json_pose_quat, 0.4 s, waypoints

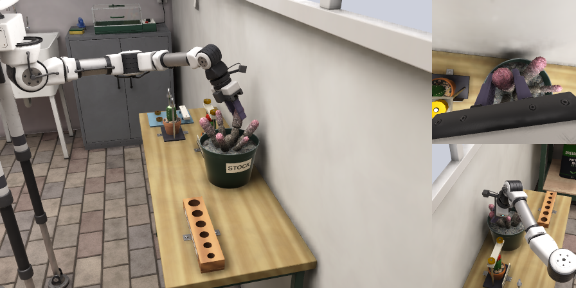R 915 -166 947, 43 -14 -89, 29 -91 28, 32. Camera 565 -1343 1455, 20 87 -45, 97 -22 0
{"arm": {"position": [0.915, -0.166, 0.947], "rotation": [0.109, 0.956, 0.176, 0.207], "gripper": 0.032}}

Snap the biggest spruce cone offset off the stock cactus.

{"arm": {"position": [0.916, -0.165, 0.950], "rotation": [0.068, 0.948, 0.244, 0.190], "gripper": 0.030}}
